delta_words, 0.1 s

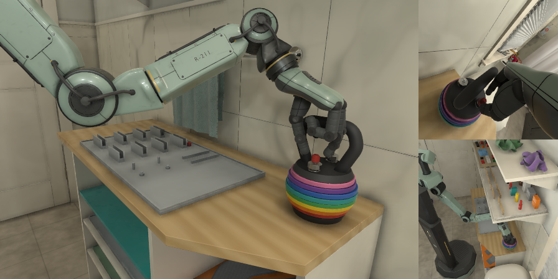R 220 181 550, 4 100 -2, 87 -5 -49, 13, tips 19 34 148, 21 79 150, 8 52 88, -13 49 79. Base. Camera 345, 0 29 96, 100 -1 0

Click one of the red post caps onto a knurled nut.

R down 2 open 1t500500500i500500500m499500502r500500500 B500500500
